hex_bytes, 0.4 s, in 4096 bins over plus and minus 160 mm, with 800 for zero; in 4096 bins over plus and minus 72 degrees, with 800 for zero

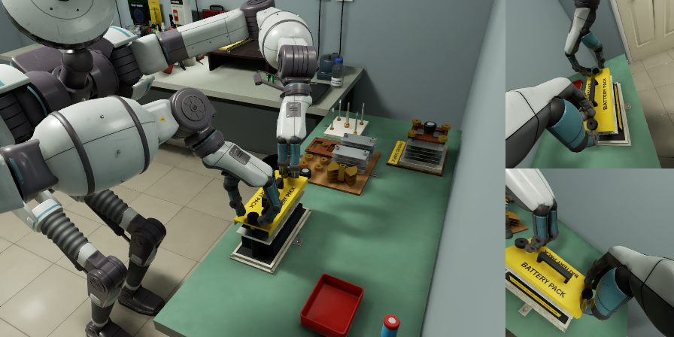R -27 529 650, 0 100 1, 94 0 -35, 31, tips 22 32 153, 34 84 155, 9 84 154. L 66 529 822, 2 100 0, 8 0 100, 32, tips 21 -32 153, 34 -84 155, 9 -84 155. Base. Camera 674, -3 54 84, 100 5 0

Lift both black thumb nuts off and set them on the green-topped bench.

80780181B7FE806C0CBB58008008008008008008008008007F67F981A807802C0EBB1800800800800800800800800800800800800
